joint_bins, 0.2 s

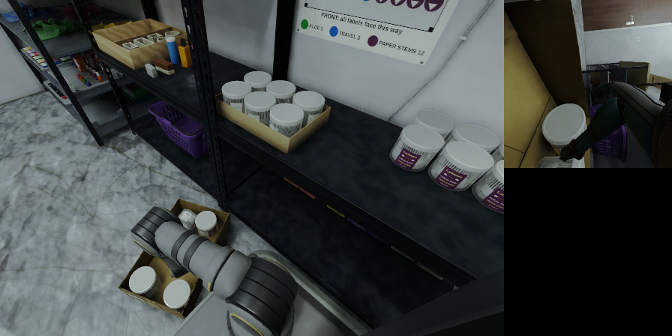R joints -12 87 -4 91 -150 64 142, 539 -29 102, 41 -56 -72, 91 24 34, 81, tips 13 -18 99, 18 96 100, 3 97 102. Torso joints 15. Base. Head -48 47. Camera -6 100 988, 46 -51 -73, -74 -67 0

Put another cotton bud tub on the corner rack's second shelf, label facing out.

133 142 124 107 124 121 128 255 128 128 128 128 128 128 128 128 128 128 128 128 128 128 128
